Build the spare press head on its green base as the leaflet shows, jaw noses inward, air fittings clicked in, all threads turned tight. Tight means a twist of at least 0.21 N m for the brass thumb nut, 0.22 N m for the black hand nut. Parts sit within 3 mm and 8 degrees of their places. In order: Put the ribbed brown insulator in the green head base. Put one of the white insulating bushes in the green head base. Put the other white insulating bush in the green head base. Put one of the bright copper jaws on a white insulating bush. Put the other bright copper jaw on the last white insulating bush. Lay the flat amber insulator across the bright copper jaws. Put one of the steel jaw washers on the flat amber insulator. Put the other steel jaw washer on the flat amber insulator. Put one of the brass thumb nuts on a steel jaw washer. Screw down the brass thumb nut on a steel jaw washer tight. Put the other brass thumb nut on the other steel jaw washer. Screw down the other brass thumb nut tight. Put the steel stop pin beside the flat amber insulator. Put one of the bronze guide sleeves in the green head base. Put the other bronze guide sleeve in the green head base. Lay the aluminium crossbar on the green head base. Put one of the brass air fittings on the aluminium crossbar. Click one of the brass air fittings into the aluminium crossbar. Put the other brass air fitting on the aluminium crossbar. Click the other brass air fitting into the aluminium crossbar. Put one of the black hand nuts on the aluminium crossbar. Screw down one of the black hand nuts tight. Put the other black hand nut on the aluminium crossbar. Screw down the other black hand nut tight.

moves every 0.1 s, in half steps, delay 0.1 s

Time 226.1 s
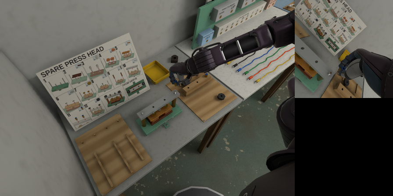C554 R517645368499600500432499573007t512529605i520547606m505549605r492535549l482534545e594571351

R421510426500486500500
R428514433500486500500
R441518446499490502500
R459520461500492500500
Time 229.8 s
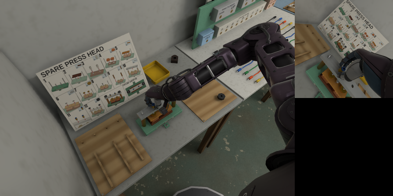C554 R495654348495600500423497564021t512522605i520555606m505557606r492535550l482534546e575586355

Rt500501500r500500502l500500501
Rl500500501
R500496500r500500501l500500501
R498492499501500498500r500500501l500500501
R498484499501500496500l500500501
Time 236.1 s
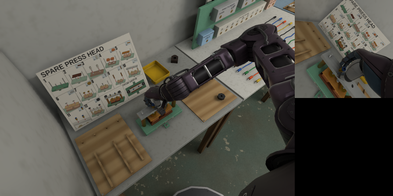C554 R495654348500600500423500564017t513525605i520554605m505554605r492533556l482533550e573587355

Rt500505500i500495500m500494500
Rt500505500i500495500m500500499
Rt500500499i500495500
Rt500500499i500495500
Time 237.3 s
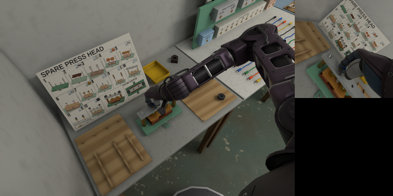C554 R495654348500600500423500564006t512530604i520545605m506552605r492533552l482533547e573587355

R500498497
hold
hold
R500500497
R500502497t500504499i500499500
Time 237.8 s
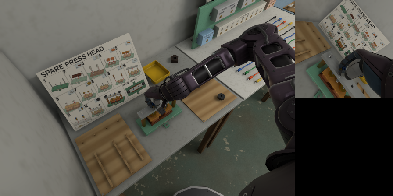C554 R495654348500600500423500564006t512530604i520545605m506552605r492534552l482533547e574587355

Rt500501500i500499500m500499500
Rt500499500i500501500m500501500
Rt500497500i500504500m500503500
Rt500495500i500506500m500505500
Rt500494500i500511500m500506500r500500502l500500501
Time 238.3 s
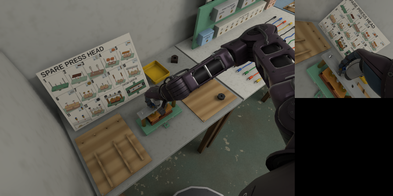C554 R495654348500600500423500564010t512528604i520547605m506554605r492534552l482533547e573587355

Ri500508500m500501500
Rl500500501
Rr500500502l500500501
Rl500500501
Rl501500501
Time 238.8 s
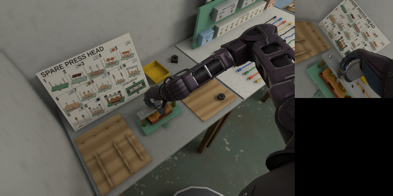C554 R495654348500600500423500564021t512523604i520556605m506556605r492534554l482533548e573587355

Rr500500501l501500501
hold
Rl500500501
R501488498t500498500i500501501m500501500
R503468500
R517452514500506500500i500501500
R543444536500516500500
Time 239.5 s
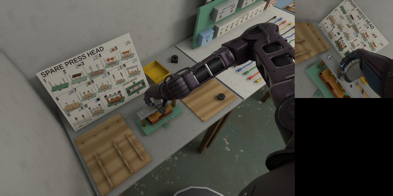C554 R495651348500600500423500564023t512521605i520557606m506557605r492534555l482533550e574586355

R571460559500524500500
R588490573500530500500
R597518580498532499500
R597532580498534499500
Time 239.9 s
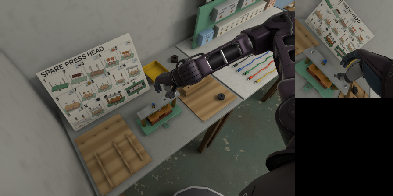C554 R508644359499600500433500574024t512521604i520557605m506557605r492534555l482533550e586577354

R594536581500534500500
R594538581501532498500
R595536579501532498500
R595536579501532498500
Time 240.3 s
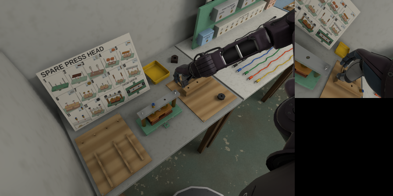C554 R528651375500600499452501588024t512521604i520557605m506557605r492534555l482533550e596570350

R594536578501532498500
R590536577500532500500
R585536573502530501500
R577534567503526500500
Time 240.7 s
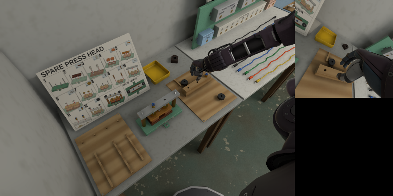C554 R547659392500600499473501596024t512521604i520557605m506557605r492534555l482533550e598568349

R563530552501522498500
R545524537501516498500
R525516520501510498500
R509506508
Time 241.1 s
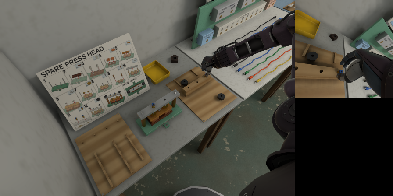C554 R561665403500600499489501599024t512521604i520557605m506557605r492534555l482533550e596570350

hold
hold
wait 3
R496498499
hold
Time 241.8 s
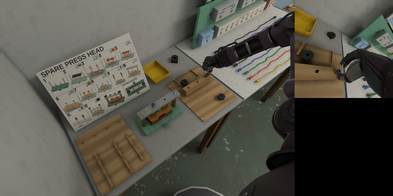C554 R562666404500600500491500600024t512521604i520557605m506557605r492534555l482533550e596571350

hold
hold
R501512498
R501526498
R501530498
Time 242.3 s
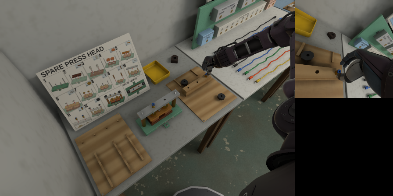C554 R562667404500600500491500600024t512521604i520557605m506557605r492534555l482533550e595572350

R500526497
R500514497500500500500
R500506497
hold
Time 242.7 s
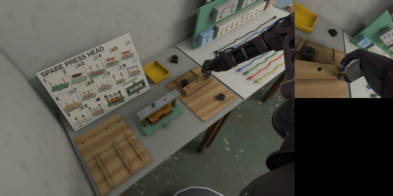C554 R562672404500600500491500600024t512521604i520557605m506557605r492534555l482533550e593575351

Rt501506500i500495500m500494500
hold
Ri500495500m500494500
Rt500505500i500495500m500494500
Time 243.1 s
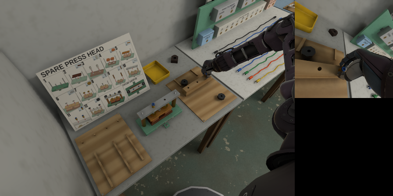C554 R562673404500600500491500600014t513526605i520553605m506552606r492534555l482533550e593575351

Rt500504500i500495500m500494500
Rt500501500i500495500m500499499
Rt500499500i500495500
Ri500495500
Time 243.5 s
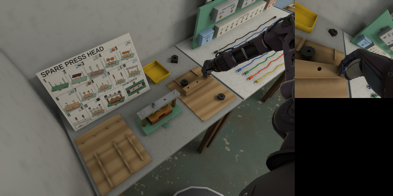C554 R562672404500600500491500600009t513527605i520547605m506550606r492534555l482533550e593575351

Rt500504499i500497500m499498500
Rt500509498i499499499m499496499r500500499l500500499
Rt500507498m500497499r500500497l500500498
Ri499498499m500496499
